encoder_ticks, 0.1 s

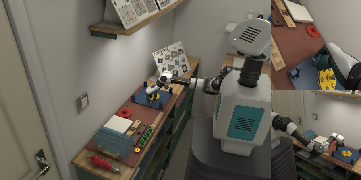R joints 6 51 85 67 -60 -30, 452 -491 58, 0 0 -100, 93 36 0, 4, tips 15 33 125, 16 59 126, 6 44 67, -10 41 60, -21 40 55. Torso joints 443. Base. Camera 192 762 970, 24 -81 -54, -96 -28 -1
2115,2623,3016,2816,1370,1712,4,15,33,125,16,59,126,6,44,67,-10,41,60,-21,40,55,443,0,0,2048

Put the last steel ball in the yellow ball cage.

2205,2615,2889,2859,1322,1582,0,16,40,123,17,50,123,6,44,67,-10,41,60,-21,40,55,443,0,0,2048
